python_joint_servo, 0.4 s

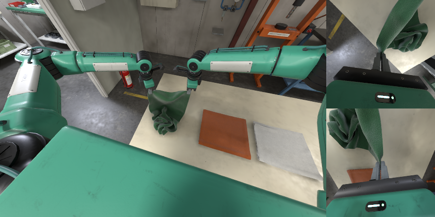R joints 102 12 -113 87 97 -68 -26, 616 12 1011, 9 0 -100, 98 15 9, 4. L joints 88 52 -96 112 82 -81 8, 552 240 1005, 8 0 -100, -80 -60 -6, 4. Torso joints 710. Base. Head 17 54. Camera 126 23 1490, 55 17 -82, 30 -95 0
right.servo_j([1.774, 0.207, -1.974, 1.526, 1.701, -1.194, -0.448])
right.gripper.move(0.004)
left.servo_j([1.529, 0.903, -1.668, 1.961, 1.423, -1.416, 0.141])
left.gripper.move(0.004)
torso.move(0.710)
base.move(0.000, 0.000, 0.000)
head.move(0.302, 0.951)

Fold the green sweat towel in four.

right.servo_j([1.880, 0.255, -1.946, 1.606, 1.726, -1.233, -0.401])
right.gripper.move(0.000)
left.servo_j([1.617, 0.897, -1.613, 1.975, 1.472, -1.485, 0.011])
left.gripper.move(0.000)
